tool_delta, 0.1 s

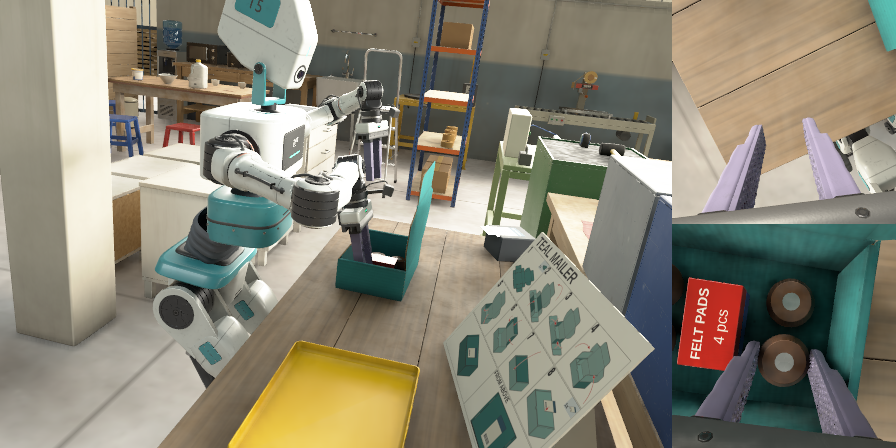R 124 540 1277, 24 97 -7, -29 0 -96, 50. L 155 397 1693, 14 99 -9, -52 0 -85, 40. Base. Camera 579, 3 32 95, 100 -9 0

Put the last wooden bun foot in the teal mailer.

R496501515500500500511 L500500500 B500500500
